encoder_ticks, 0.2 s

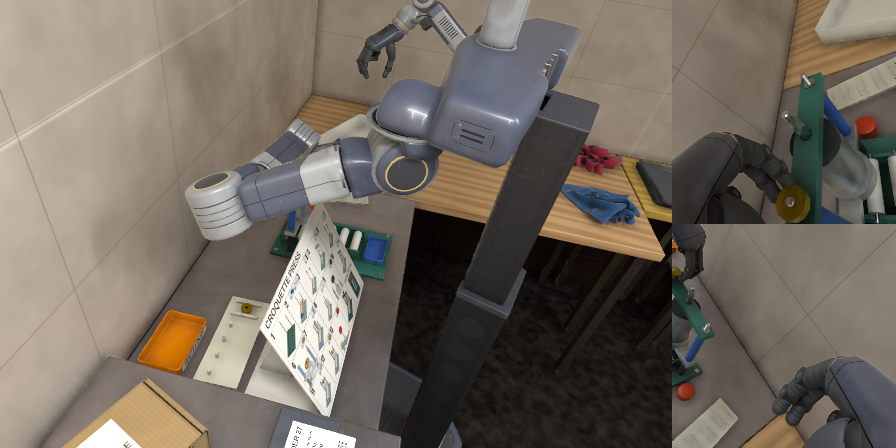R joints 82 72 -54 90 96 -97 -40, 423 -403 1238, 0 0 -100, 71 71 0, 42, tips 15 18 125, 24 76 125, 7 75 125, -10 41 66, -22 39 59. L joints 35 69 -104 108 41 -55 44, 426 2 1045, 0 0 -100, -74 67 0, 42, tips 15 -19 125, 23 -78 126, 6 -74 125, -10 -40 66, -21 -39 59. Torso joints 756. Base. Camera -123 825 1744, 34 -69 -63, -85 -52 10
2984,2871,1428,3070,3141,949,1598,42,15,18,125,24,76,125,7,75,125,-10,41,66,-22,39,59,2441,2838,868,3281,2516,1419,2554,42,15,-19,125,23,-78,126,6,-74,125,-10,-40,66,-21,-39,59,756,0,0,2048

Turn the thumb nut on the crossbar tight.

2984,2871,1428,3071,3141,949,1599,43,15,18,125,24,76,126,7,75,125,-10,40,65,-21,39,59,2429,2832,871,3284,2503,1405,2570,42,15,-19,125,24,-77,126,6,-74,125,-10,-40,65,-21,-40,59,756,0,0,2048
